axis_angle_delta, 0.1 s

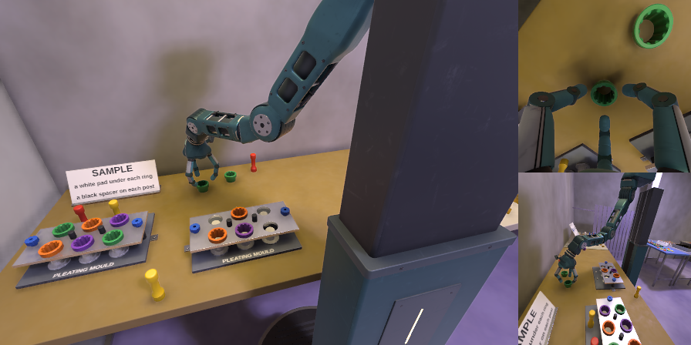R 477 331 56, 0 0 -100, -92 -39 0, 62, tips 0 -39 152, 34 20 153, -34 20 153. Base. Camera -341 284 511, 85 -18 -49, -23 -97 -3

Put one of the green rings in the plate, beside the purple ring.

position: 0.0 0.1 -0.5; gripper: 5.6; thumb: 0.0 0.5 0.0; index: -0.5 -0.3 0.0; middle: 0.5 -0.3 0.0
base: 0.0 0.0 0.0
